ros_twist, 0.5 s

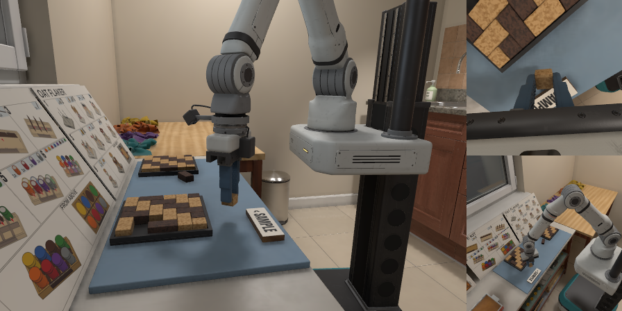R 402 385 69, 0 0 -100, -43 -90 0, 24. Camera 432 945 278, -6 -97 -23, -100 6 1

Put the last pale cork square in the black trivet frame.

twist: {linear: {x: 0.180, y: 0.069, z: 0.019}, angular: {x: 0.01, y: 0.00, z: 0.60}}
gripper: {position: 0.000}
